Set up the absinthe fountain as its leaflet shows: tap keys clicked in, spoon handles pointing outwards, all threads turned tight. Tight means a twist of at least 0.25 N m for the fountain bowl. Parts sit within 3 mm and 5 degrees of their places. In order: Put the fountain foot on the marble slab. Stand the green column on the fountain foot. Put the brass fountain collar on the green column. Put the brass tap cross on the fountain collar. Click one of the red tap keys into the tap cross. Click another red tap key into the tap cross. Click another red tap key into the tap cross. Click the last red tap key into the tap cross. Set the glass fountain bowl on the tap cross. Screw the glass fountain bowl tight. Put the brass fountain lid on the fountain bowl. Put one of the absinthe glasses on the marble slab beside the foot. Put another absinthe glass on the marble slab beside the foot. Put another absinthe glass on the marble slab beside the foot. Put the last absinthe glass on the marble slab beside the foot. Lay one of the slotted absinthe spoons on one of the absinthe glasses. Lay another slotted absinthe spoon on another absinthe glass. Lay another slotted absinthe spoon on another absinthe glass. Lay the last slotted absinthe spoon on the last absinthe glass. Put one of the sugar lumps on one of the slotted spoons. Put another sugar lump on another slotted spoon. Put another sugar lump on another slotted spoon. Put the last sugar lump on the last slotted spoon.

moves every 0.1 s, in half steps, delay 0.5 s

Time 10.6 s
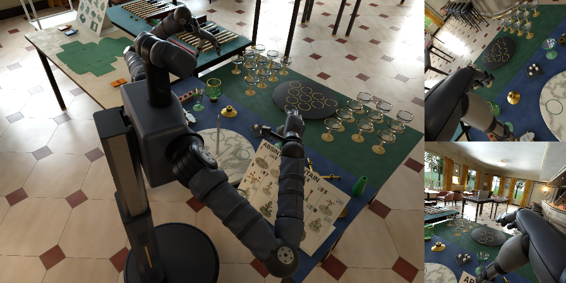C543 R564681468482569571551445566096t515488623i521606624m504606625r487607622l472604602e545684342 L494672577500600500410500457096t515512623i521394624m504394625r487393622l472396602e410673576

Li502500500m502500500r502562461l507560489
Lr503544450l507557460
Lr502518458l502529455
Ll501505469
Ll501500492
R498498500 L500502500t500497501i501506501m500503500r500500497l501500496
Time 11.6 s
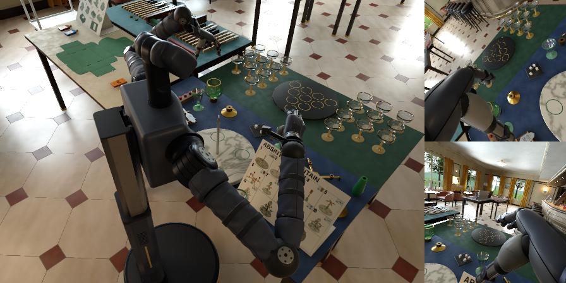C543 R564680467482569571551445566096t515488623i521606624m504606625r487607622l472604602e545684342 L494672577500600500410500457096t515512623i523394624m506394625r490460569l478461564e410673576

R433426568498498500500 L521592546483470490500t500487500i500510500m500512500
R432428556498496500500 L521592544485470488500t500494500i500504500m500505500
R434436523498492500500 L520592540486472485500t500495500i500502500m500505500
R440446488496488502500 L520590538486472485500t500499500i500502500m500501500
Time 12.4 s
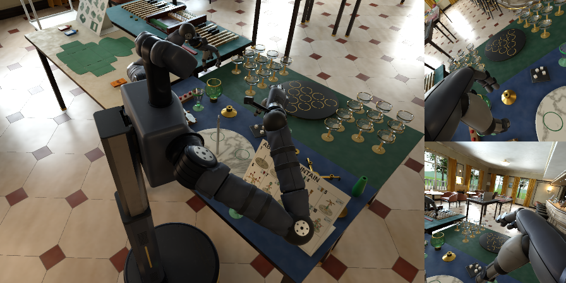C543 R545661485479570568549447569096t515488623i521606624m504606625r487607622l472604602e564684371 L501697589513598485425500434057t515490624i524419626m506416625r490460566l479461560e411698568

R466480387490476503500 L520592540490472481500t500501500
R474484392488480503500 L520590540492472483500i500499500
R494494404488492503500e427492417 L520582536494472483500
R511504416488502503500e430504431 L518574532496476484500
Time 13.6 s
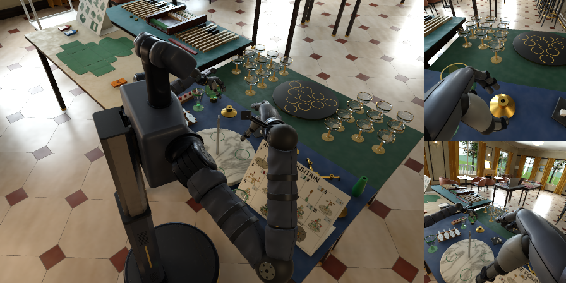C543 R531651433461579547536466587096t515488623i521606624m504606625r487607622l472604602e539681336 L514750611555582484473499404052t515487624i524420626m506420625r490460566l478461560e421729545

R578518405479554514500e460482464
R567514416483548514500e458472460 L500500502
R553510434487538511500e469474471
R534506460490524505500e486484485
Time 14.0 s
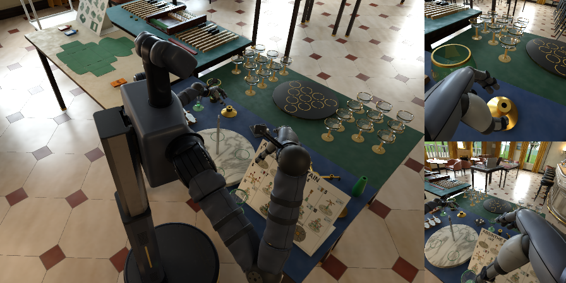C543 R545657414468583546559480578096t515488623i521606624m504606625r487607622l472604602e535693337 L519767619568574494492500400052t515487624i524420626m506420625r490460566l478461560e431735537

R516502484e495492494
R506500497498502500500
hold
L500500500
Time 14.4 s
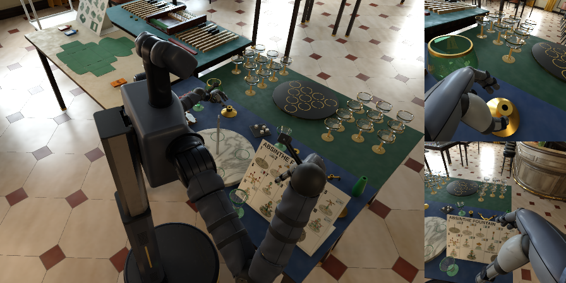C543 R561661394476585546585496553096t515488623i521606624m504606625r487607622l472604602e527692331 L521772621570571499498500400052t515487624i524420626m506420625r490460566l478461560e435737535

L504508500500500498500
L512520499
L518532498
L522536498
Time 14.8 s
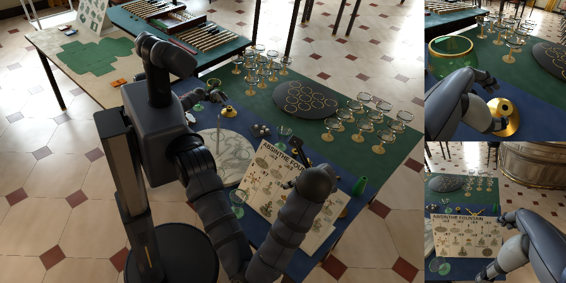C543 R566662389478586545590500543096t515488623i521606624m504606625r487607622l472604602e525690329 L521772621570571499498500400052t515487624i524420626m506420625r490460566l478461560e435737535

L520534498
L516526498t500498500i500502500m500501500
L510516499t500490500i500510500m500510500
L504508500498500500500t500488500i500512500m500512500
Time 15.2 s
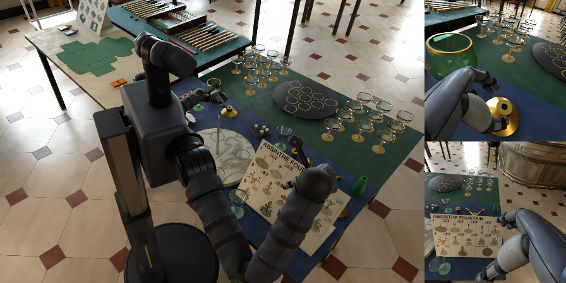C543 R565662388478587545590500543096t515488623i521606624m504606625r487607622l472604602e525689329 L522774621571570499498500400052t515487624i524420626m506420625r490460566l478461560e436737535

Lt500489500i500513500m500512500
L500500502t500490500i500506500
Lt500501500i500502500m500501500
Lt501490497i499505498m500504498r500500498l501500499
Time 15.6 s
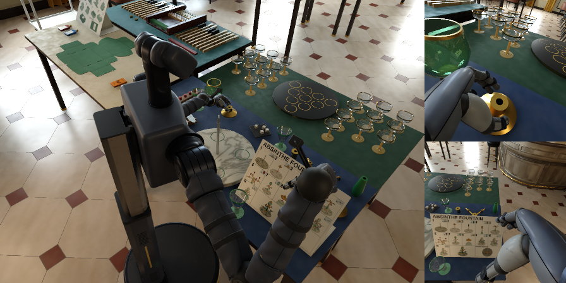C543 R566662389478587545590500543096t515488623i521606624m504606625r487607622l472604602e525689329 L526781621571570499498500400051t515486624i524420626m506420625r490460566l478461560e441737535

Lt502480494i498510497m500509496r500500497l501500497
Lt502475492i498512496m500512495r500500497
Lr500500497l501500497
Lt502475492i499513496m500513496r500500497l501500497
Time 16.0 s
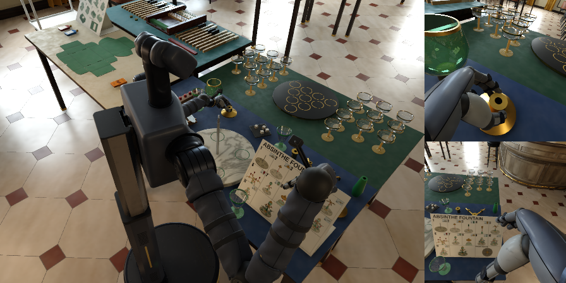C543 R566662389478587545590500543096t515488623i521606624m504606625r487607622l472604602e525689329 L527782621571570498498499400030t515476625i524432626m506431626r490460566l478461560e442737536

Lr500500497
Lr500500497l500500498
L500492500r500499497l500500498
L500484500
L500470500
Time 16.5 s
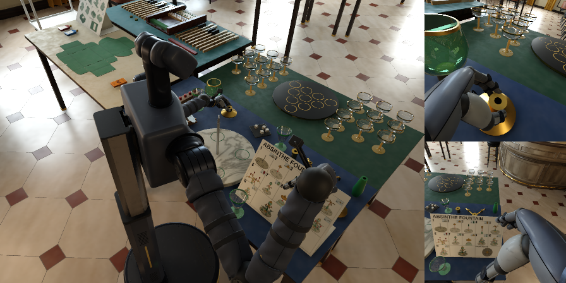C543 R566662389478587545590500543096t515488623i521606624m504606625r487607622l472604602e525689329 L527782621571571498498499400027t515475624i523433625m506432625r490460563l479461557e442737536

L500458500i498512497m499513495r500499498l500499499
L498456500
L498464500
L498478500r499499499l500499499
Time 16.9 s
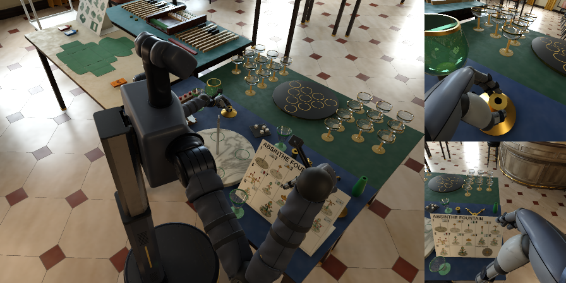C543 R566662389478587545590500543096t515488623i521606624m504606625r487607622l472604602e525689329 L527782621571571498498499400027t515475624i524434625m507432625r490460559l479461554e442737536

L500490500
hold
hold
L496478478500510500500
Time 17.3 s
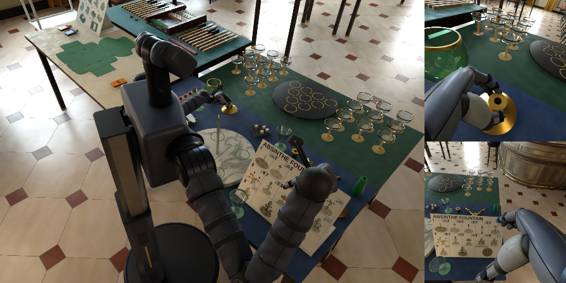C543 R566662389478587545590500543096t515488623i521606624m504606625r487607622l472604602e525689329 L527775621571571498498499400027t514474624i524434625m507432625r490459557l479460552e441737535

L491456455500522500500e441492510
L487436433500534500500t505476492r500499499l500499500
L485422417500544500500
L484416409500548500500
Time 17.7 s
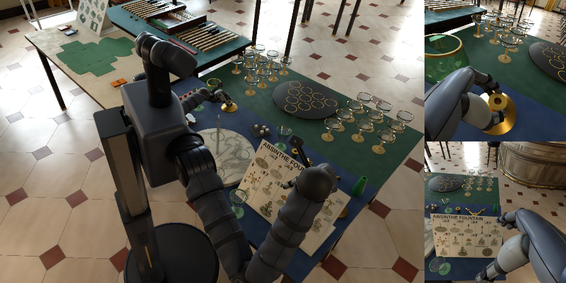C543 R566662389478587545590500543096t515488623i521606624m504606625r487607622l472604602e525689329 L526772621571571498498499400027t514474624i524434625m507432625r490458556l478459551e440737535

L486414405500548502500
L486414405500548502500
L486414407498550502500
L484416407498550500500
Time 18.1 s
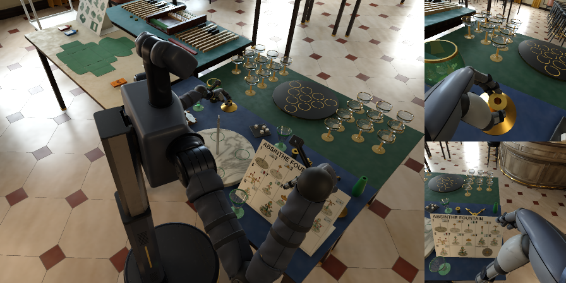C543 R566662389478587545590500543096t515488623i521606624m504606625r487607622l472604602e525689329 L525764612570571488484499401027t514474624i524434625m507432625r490458556l478459551e430735537

L484416407500550500500
L484416405500550502500
L484416405500550502500
L486416405500550500500
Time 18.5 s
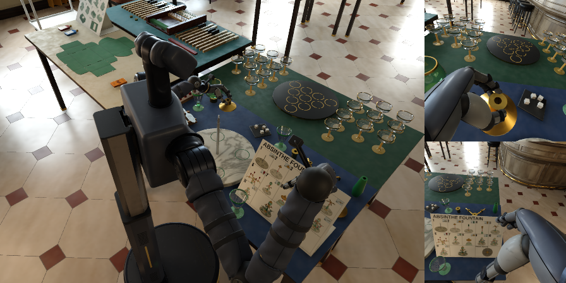C543 R566662389478587545590500543096t515488623i521606624m504606625r487607622l472604602e525689329 L522746592561572466452500412027t516474624i524434626m507432625r490457556l478458551e414728543

L486416405500550500500
L484420403500552502500
L483428399500552502500
L483448399500552500500
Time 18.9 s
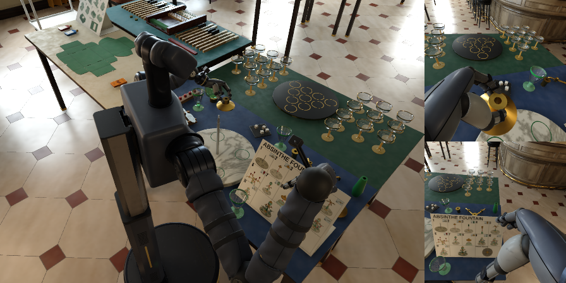C543 R566662389478587545590500543096t515488623i521606624m504606625r487607622l472604602e525689329 L518729571544573447424499435027t516474624i524433626m507432625r490457556l478458551e407718551

L486472403500550500500
L491500433500534500500
L495520468498516500500t502476493i498513496e509514493
L497518490498506500500e503516490
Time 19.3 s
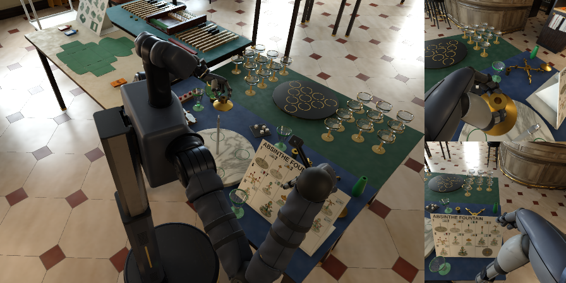C543 R566662389478587545590500543096t515488623i521606624m504606625r487607622l472604602e525689329 L514712550521573436406499467027t516474624i524433626m507432625r490457556l478458551e409711559

hold
hold
hold
L498508502
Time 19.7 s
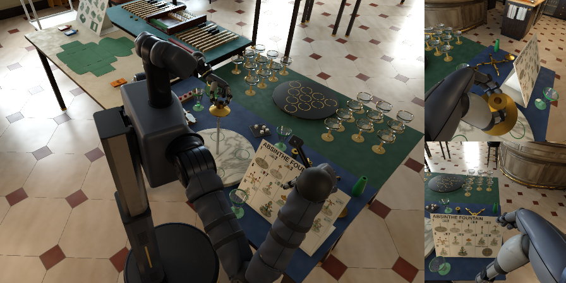C543 R566662388478587545590500543096t515488623i521606624m504606625r487607622l472604602e525689329 L510707530498574433400498500026t516474624i524433626m507432625r490457556l478458551e415708564

L496518504502500498500
L496524502
L498526500
L500536500
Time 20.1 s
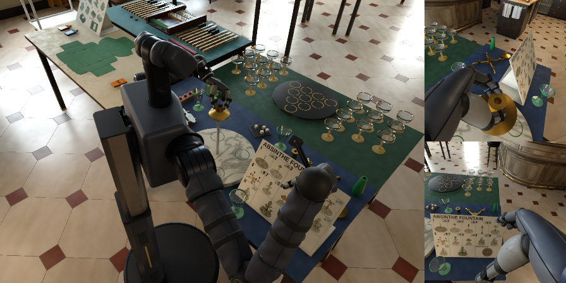C543 R566662389478587545590500543096t515488623i521606624m504606625r487607622l472604602e525689329 L509708529497574432400498502027t515474624i525434625m507432625r490457556l478458551e415709563

L500542500
L500546500
L500550500
L500564500
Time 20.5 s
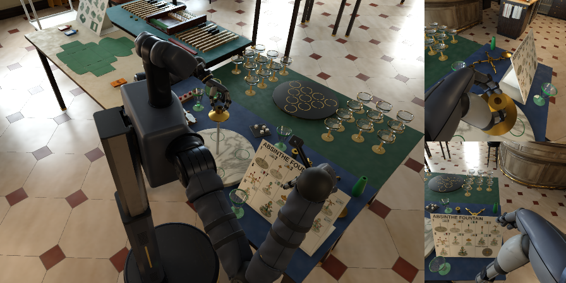C543 R566662389478587545590500543096t515488623i521606624m504606625r487607622l472604602e525689329 L509712530498574433400499502027t515474624i525434625m507432625r490457556l478458551e414710561

L500578500
L500592500
L500596500
L500598500
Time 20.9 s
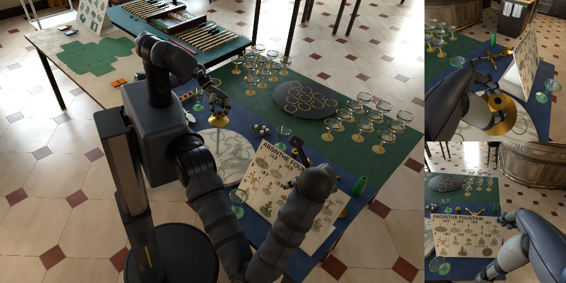C543 R566662389478587545590500543096t515488623i521606624m504606625r487607622l472604602e525689329 L509721530498574433400499502027t515474624i525434625m507432625r490457556l478458551e411713558

L500598500
L500598500
L500596500
L500582500
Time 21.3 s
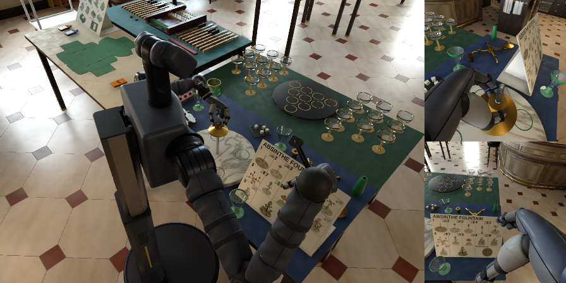C543 R566662389478587545590500543096t515488623i521606624m504606625r487607622l472604602e525689329 L509740530498574433400499502027t515475624i524434625m506432625r490457556l478458551e409720550

L500564500
L500542500
L500526500t502481495i498509498m499510497
L500512500t501493499i499503499m500503499
